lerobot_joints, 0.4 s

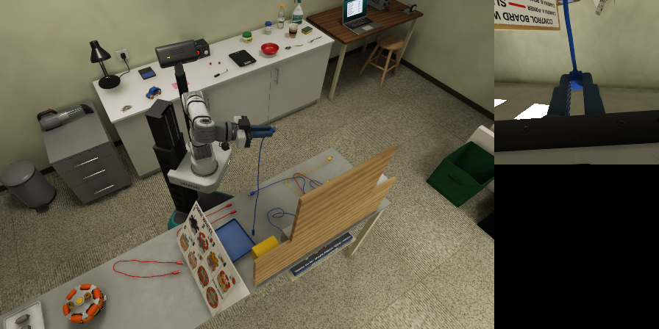R joints 54 6 66 78 87 -70, 496 -235 714, 86 48 -18, -48 88 1, 14. Torso joints 420. Base. Camera 675 -973 1481, -21 59 -78, 95 33 -1
{"j1.pos": 54.5, "j2.pos": 6.0, "j3.pos": 65.8, "j4.pos": 78.0, "j5.pos": 87.1, "j6.pos": -70.1, "grip.pos": 12, "t1.pos": 419.7, "forward.pos": 0.0, "left.pos": 0.0, "turn_left.pos": 0.0}

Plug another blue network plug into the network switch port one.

{"j1.pos": 41.7, "j2.pos": 2.3, "j3.pos": 76.9, "j4.pos": 60.9, "j5.pos": 77.8, "j6.pos": -69.5, "grip.pos": 0, "t1.pos": 419.7, "forward.pos": -0.1, "left.pos": 0.0, "turn_left.pos": 0.0}
